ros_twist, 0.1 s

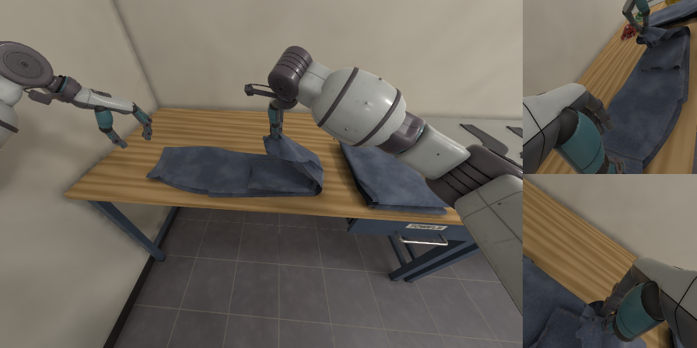R 799 5 977, -3 0 -100, 100 3 -3, 0, tips 21 46 154, 31 63 155, 6 63 155. L 689 468 1001, -1 1 -100, -76 64 1, 50, tips 22 -22 153, 30 -93 155, 5 -93 155. Base. Head 5 45. Camera 236 7 1325, 70 6 -71, 9 -100 0

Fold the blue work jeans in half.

right_twist: {linear: {x: -0.019, y: -0.046, z: 0.052}, angular: {x: -0.01, y: -0.13, z: -0.07}}
right_gripper: {position: 0.000}
right_thumb: {thumb_x: 0.000, thumb_y: 0.000, thumb_z: 0.000}
right_index: {index_x: 0.000, index_y: 0.000, index_z: 0.000}
right_middle: {middle_x: 0.000, middle_y: 0.000, middle_z: 0.000}
left_twist: {linear: {x: 0.000, y: 0.000, z: 0.000}, angular: {x: 0.00, y: 0.00, z: 0.00}}
left_gripper: {position: 0.050}
left_thumb: {thumb_x: 0.000, thumb_y: 0.000, thumb_z: 0.000}
left_index: {index_x: 0.000, index_y: 0.000, index_z: 0.000}
left_middle: {middle_x: 0.000, middle_y: 0.000, middle_z: 0.000}
cmd_vel: {linear: {x: 0.000, y: 0.000}, angular: {z: 0.00}}
head: {pan: 0.00, tilt: 0.00}
